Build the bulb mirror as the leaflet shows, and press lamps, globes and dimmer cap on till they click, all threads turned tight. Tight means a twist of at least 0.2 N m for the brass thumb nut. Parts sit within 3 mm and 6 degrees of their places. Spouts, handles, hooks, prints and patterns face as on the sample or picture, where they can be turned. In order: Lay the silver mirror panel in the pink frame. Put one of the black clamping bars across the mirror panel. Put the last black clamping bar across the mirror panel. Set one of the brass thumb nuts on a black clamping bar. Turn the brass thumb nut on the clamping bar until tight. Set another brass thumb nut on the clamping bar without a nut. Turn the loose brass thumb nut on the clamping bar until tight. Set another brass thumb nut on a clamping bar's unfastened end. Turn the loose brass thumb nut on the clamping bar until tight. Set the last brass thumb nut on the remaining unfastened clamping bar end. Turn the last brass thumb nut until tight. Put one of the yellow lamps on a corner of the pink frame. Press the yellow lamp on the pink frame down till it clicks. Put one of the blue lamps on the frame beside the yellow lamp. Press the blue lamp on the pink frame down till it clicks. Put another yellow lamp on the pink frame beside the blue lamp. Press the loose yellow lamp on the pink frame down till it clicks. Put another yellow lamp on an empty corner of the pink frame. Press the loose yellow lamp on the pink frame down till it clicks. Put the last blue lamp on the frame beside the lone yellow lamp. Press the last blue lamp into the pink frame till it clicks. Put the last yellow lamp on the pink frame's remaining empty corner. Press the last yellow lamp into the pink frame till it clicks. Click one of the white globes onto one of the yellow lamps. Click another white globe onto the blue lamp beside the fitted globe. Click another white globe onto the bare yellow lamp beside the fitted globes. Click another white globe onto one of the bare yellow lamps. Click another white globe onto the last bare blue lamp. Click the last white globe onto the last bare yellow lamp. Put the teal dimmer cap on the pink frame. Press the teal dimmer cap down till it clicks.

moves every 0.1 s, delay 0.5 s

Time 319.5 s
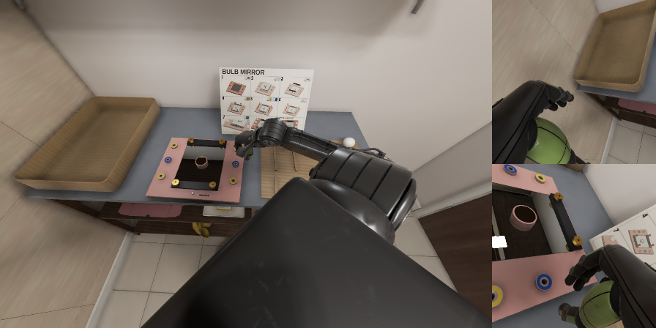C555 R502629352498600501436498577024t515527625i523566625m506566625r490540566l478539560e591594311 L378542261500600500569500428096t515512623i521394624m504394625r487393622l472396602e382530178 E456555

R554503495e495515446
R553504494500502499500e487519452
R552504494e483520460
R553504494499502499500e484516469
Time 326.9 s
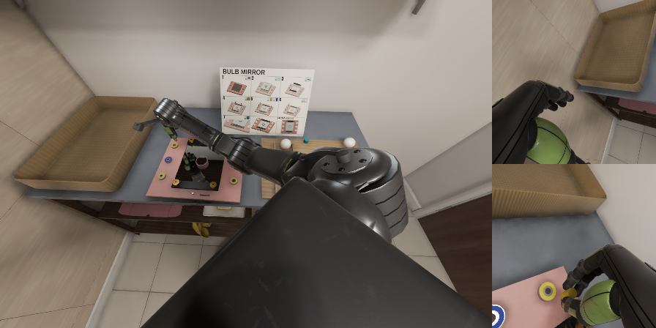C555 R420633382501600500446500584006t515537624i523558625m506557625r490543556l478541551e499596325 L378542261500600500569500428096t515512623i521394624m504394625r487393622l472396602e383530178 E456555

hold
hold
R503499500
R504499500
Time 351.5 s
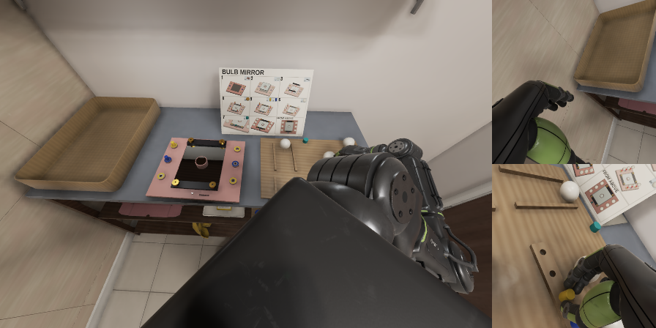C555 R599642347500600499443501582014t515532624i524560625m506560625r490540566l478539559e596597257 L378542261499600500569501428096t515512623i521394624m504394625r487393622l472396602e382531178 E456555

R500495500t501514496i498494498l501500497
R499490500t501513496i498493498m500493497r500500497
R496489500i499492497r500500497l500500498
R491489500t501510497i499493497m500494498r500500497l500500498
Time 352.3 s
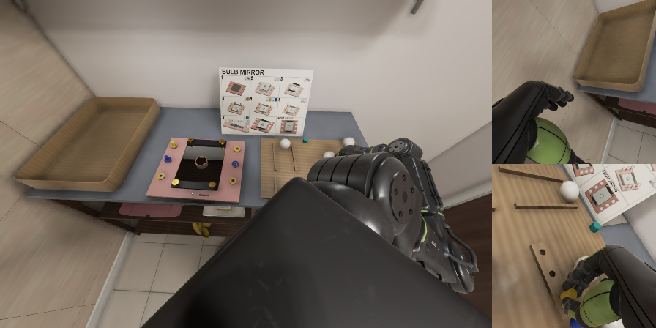C555 R599641347500600499443501582007t515535624i523557626m506557625r490540563l479540556e597597257 L378542261499600500569501428096t515512623i521394624m504394625r487393622l472396602e382531178 E456555

R447490503
R445494504500499501500r499501499l500501499
R444495504
R445496504t501512496l500501499e491515517
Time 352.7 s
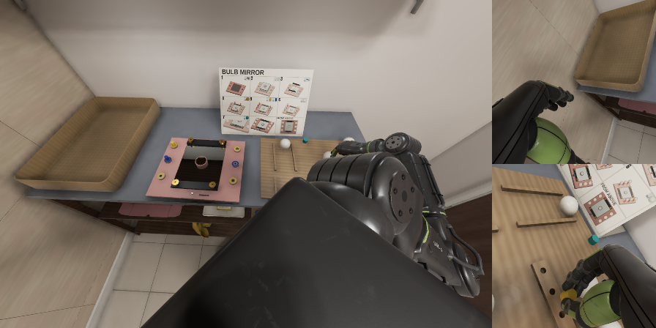C555 R591635347501600499443501582007t515535624i524556625m506556625r490540559l479540554e597596256 L378542261499600500569501428096t515512623i521394624m504394625r487393622l472396602e382531178 E456555

R444495504r500501499
R445495504
R445496504500499500500r500502499
R444496503
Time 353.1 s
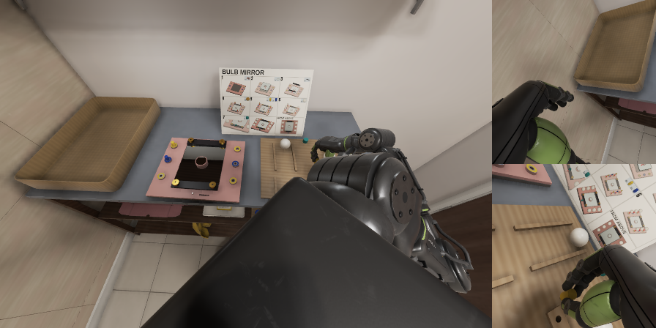C555 R569631348500600499443501582007t515535624i524556625m506556625r490541557l479541552e596599258 L378542261499600500569501428096t515512623i521394624m504394625r487393622l472396602e382531178 E456555

R444495503
R444495503500499501500
R444495503t501513496i498492498m500493497
R444496502e465515538
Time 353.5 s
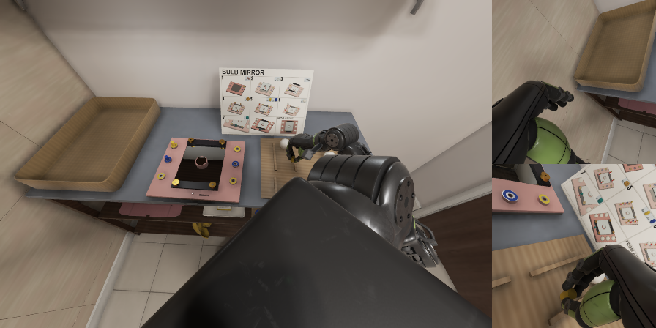C555 R545629349500600499443501582006t515535624i524556625m506556625r490542556l478542551e592605268 L378542261499600500569501428096t515512623i521394624m504394625r487393622l472396602e382531178 E456555

R445498499t501515495i498491497e460515532
R445499496500499500500
R445501493t501516494m500492496
R445502491500499501500
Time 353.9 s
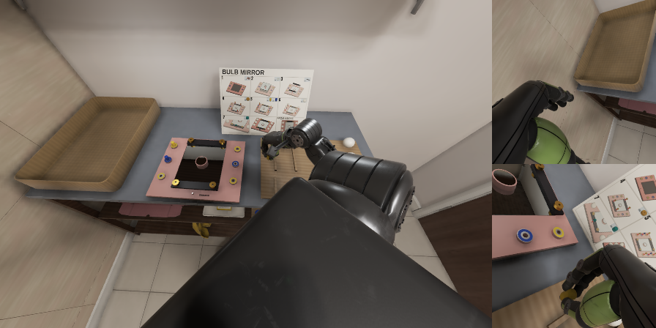C555 R521628351501600499442501581006t515535624i524556625m506556625r490543556l478542551e584611284 L378542261499600500569501428096t515512623i521394624m504394625r487393622l472396602e382531178 E456555

R445502491
R446502491
R446502491500499500500
R447502492
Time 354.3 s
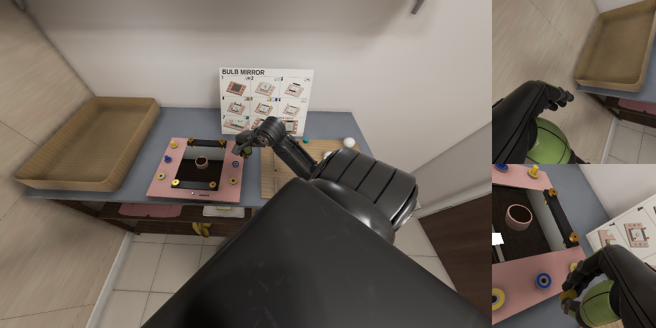C555 R497627351501600499442501581006t515535624i524556626m506556625r490543556l478542551e567617300 L378542261500600500569500428096t515512623i521394624m504394625r487393622l472396602e382531178 E456555

R446502492501499501500
R447502491e458494505
R447502491500499501500e464486517
R448502492e467479524
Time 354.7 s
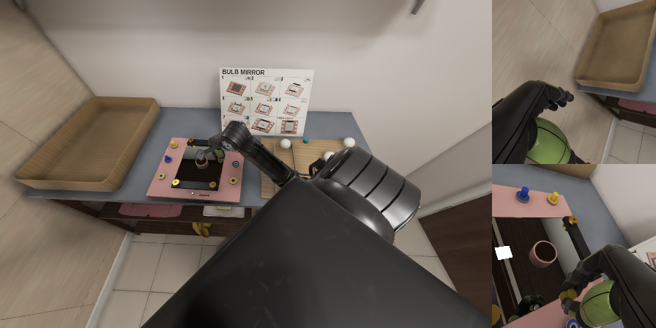C555 R472628348500600499441501581006t515535624i524556626m507556625r490543556l478542551e546621306 L378542261500600500569500428096t515512623i521394624m504394625r487393622l472396602e383530178 E456555

R448502493e466476524
R450503493e466474520
R457505494500499501500t502516495m499492496e469477513
R466506496e474485502
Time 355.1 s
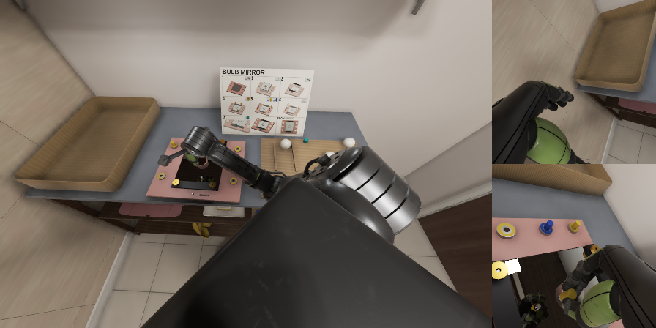C555 R448630344501600500440501580006t515535624i524556626m507556625r490543556l478542551e526620308 L378542261500600500569500428096t515512623i521394624m504394625r487393622l472396602e383530178 E456555

R479505498
R491503499
R499501500
hold
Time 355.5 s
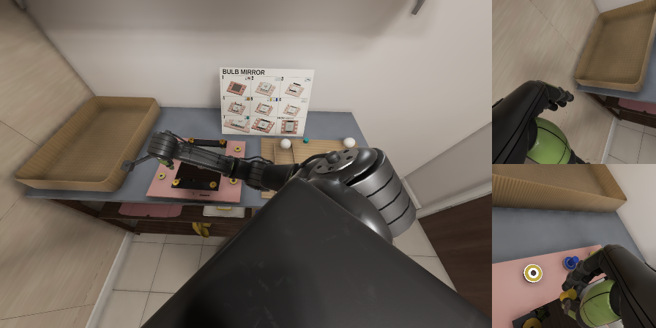C555 R425632341501600500440501580006t515535624i524556626m507556625r490543556l478542551e511609318 L378542261500600500569500428096t515512623i521394624m504394625r487393622l472396602e383530178 E456555

hold
hold
hold
hold
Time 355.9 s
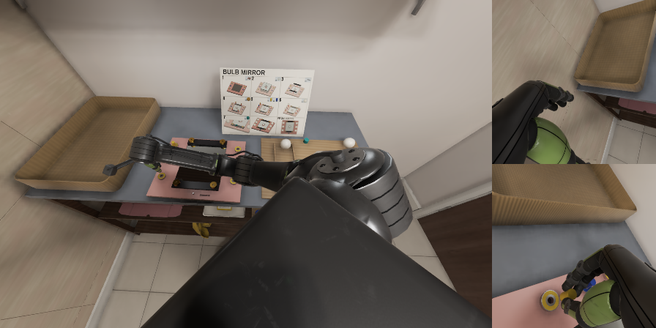C555 R414634340501600500440501580006t515535624i524556626m506556625r490543556l478542551e503605318 L378542261500600500569500428096t515512623i521394624m504394625r487393622l472396602e383531178 E456555

R502499500
R503499500
hold
hold
hold
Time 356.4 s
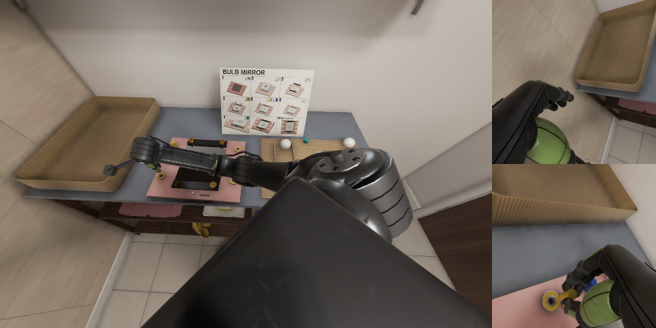C555 R414634340500600500440500580006t515535624i524556626m506556625r490543556l478542551e503605318 L378542261500600500569500428096t515512623i521394624m504394625r487393622l472396602e383530178 E456555

R501501498501500500500
R500505497
R499509495502500500500
R499510495
R500509497501500500500
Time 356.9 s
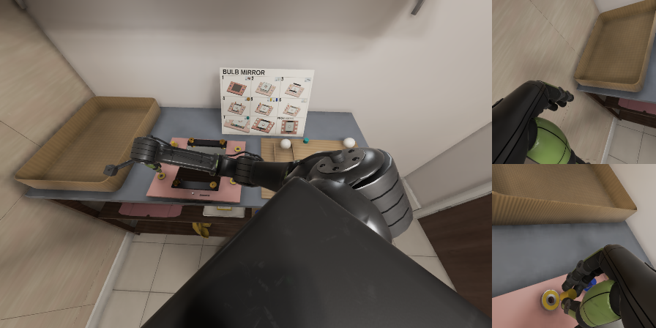C555 R414634340500600500440500580006t515535624i524556626m506556625r490543556l478542551e504606318 L378542261500600500569500428096t515512623i521394624m504394625r487393622l472396602e383531178 E456555

R501507499
R501505500
R501503500t503516494
hold
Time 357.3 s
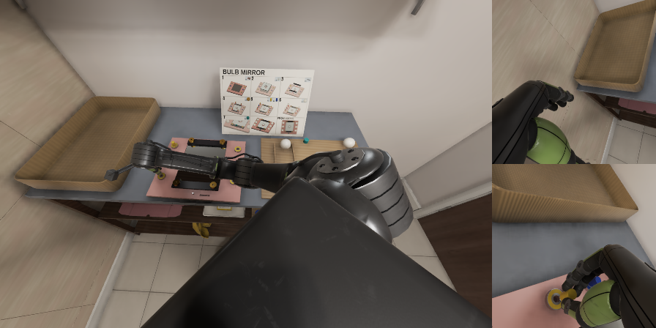C555 R414638339500600502440499580006t515535624i524556626m506556625r490543556l478542551e504606317 L378542261500600500569500428096t515512623i521394624m504394625r487393622l472396602e383531178 E456555

hold
hold
Rt501508498i499495498m500496498
Rt500500501i500499500m500499500
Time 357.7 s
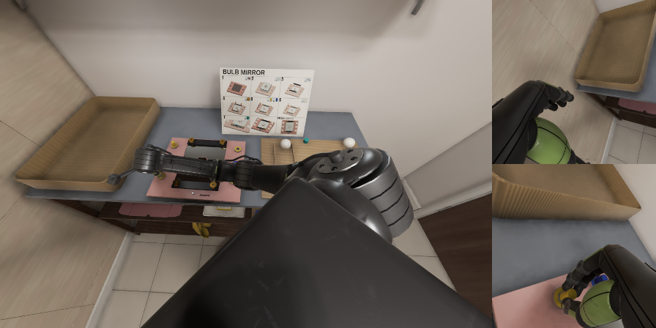C555 R413641339501600502440499580006t515535624i524556626m506556625r490543556l478542551e504607316 L378542261500600500569500428096t515512623i521394624m504394625r487393622l472396602e383530178 E456555

Rt500498500i500502500m500502500
R502499500t500496500i500504500m500504500
Rt500494499i500509499m500508499r500499502l500499501
Rt500494500i500509500m500508500r500496504l500500503
Rt500498500i500505500m500505500r500499505l500499503
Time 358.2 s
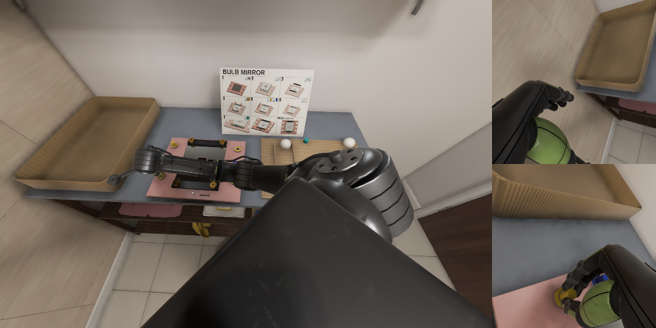C555 R413641338500600502440499580006t516535624i524557626m506557625r490543556l478542551e504608315 L378542261500600500569500428096t515512623i521394624m504394625r487393622l472396602e383530178 E456555

Ri499500500m500501500r500499503l501498506
R501496500r500501504
R501492500l500500503
R500488502r500501503l500500502
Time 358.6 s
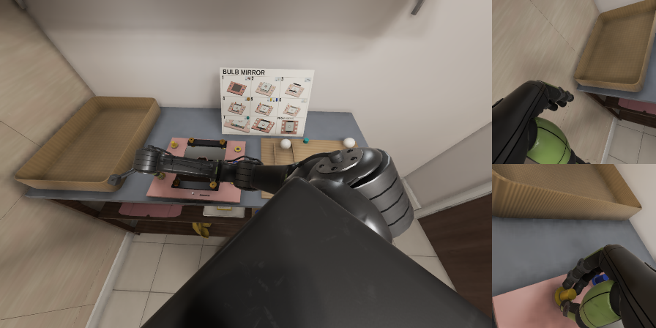C555 R414641338500600502440499580015t515531624i524561625m507561625r490543556l478542551e504608315 L378542261500600500569500428096t515512623i521394624m504394625r487393622l472396602e383531178 E456555

R499487505r500500502
R497490508499500500500
R495496511498500500500r500499501
R496503510r500499501
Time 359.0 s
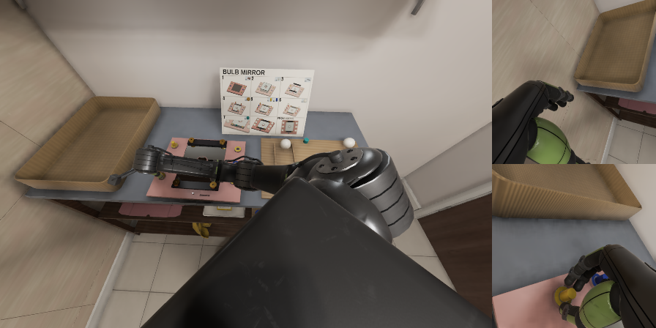C555 R414641339500600502440499580022t515529624i524565625m506565625r490541561l479539557e504608316 L378542261500600500569500428096t515512623i521394624m504394625r487393622l472396602e383531178 E456555

R500508506
R503511502r500499501
R505516501
R506520501
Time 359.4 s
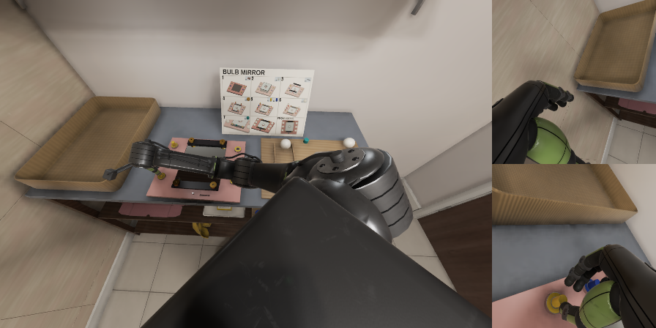C555 R412636341500600502440499580021t515529624i523565625m506565625r490541564l478539559e502606317 L378542261500600500569500428096t515512623i521394624m504394625r487393622l472396602e383531178 E456555

R506523502
R506524502t500499501
hold
Rt500499502
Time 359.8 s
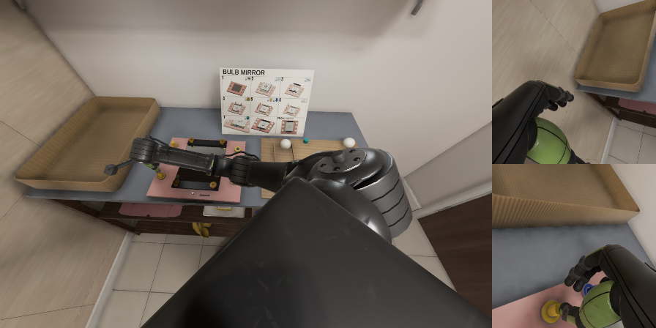C555 R411638344500600500439499580022t515529624i523565625m506565625r490540566l478539559e501605318 L378542261500600500569501428096t515512623i521394624m504394625r487393622l472396602e383531178 E456555

hold
Rt500498502
R504516502
R500502502
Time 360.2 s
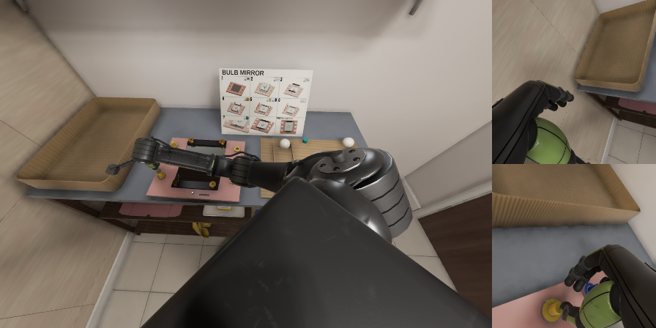C555 R410638345498600500439499579020t515530623i523565625m506565625r490540566l478539559e500605319 L378542261499600501569501428096t515512623i521394624m504394625r487393622l472396602e382531180 E456555

R501494502t499497502
R508490501t498497501
R521487499t499500500e517504509
R535485500500501501500t500501499
R545487503t500500499i500502500m500501500
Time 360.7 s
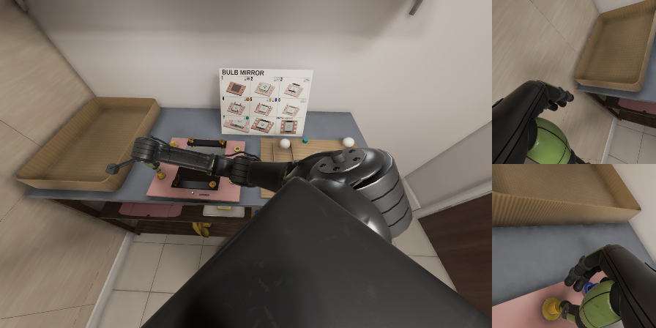C555 R411638344500600499439501580020t516530624i523565625m506565625r490540566l478539559e500605318 L378542261499600501569501428096t515512623i521394624m504394625r487393622l472396602e382531179 E456555

R551492505
R554496506500501500500
R556497507
R556496507
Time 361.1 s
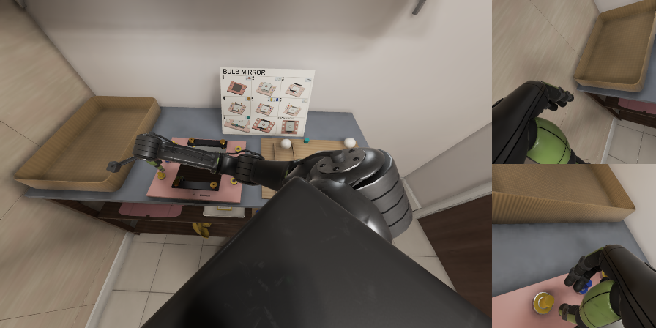C555 R417634344500600500440500580023t515528625i523565625m506565625r490540566l478539559e505605319 L378542261500600500569500428096t515512623i521394624m504394625r487393622l472396602e384530178 E456555

R556496506499501499500e552497506
R556497506
R555497506500501500500
R555497506500501500500
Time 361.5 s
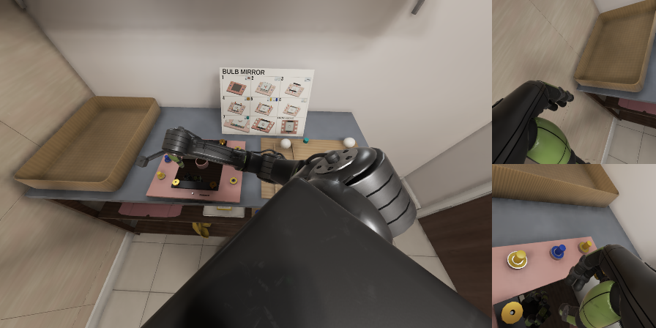C555 R439631345499600500441499581024t515527625i523567625m507566625r490540566l478539559e522609323 L378542261500600500569500428096t515512623i521394624m504394625r487393622l472396602e383530178 E456555

R555496507
R556496507500501500500
R556497506
R553497505500501499500
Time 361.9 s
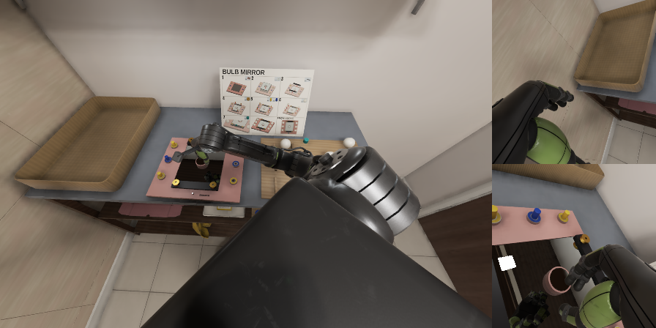C555 R463629348500600500442500581024t515527625i523567625m507566625r490540566l478539559e546609325 L378542261500600500569501428096t515512623i521394624m504394625r487393622l472396602e383530178 E456555

R548497504500501499500
R545497503e539479472
R547498502499501500500e530504452
R553500501e528507443
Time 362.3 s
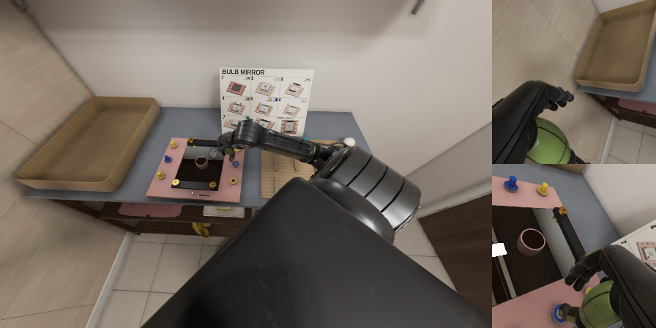C555 R487628351499600500443499582024t515527625i523567625m507566625r490540566l478539559e572600323 L378542261500600500569500428096t515512623i521394624m504394625r487393622l472396602e383531178 E456555

R556501499501502499500
R557502497
R557502496e511502441
R557502496500501499500e500514440
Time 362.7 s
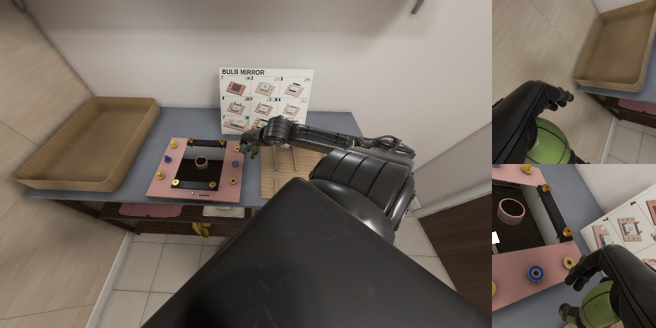C555 R507627352500600500443500582024t515527625i523567625m507566625r490540566l478539559e593586315 L378542261500600500569500428096t515512623i521394624m504394625r487393622l472396602e382531178 E456555

R555503496500501499500e491519446
R555504496500501499500e485519455
R555504495e482519464
R554504495e485515474
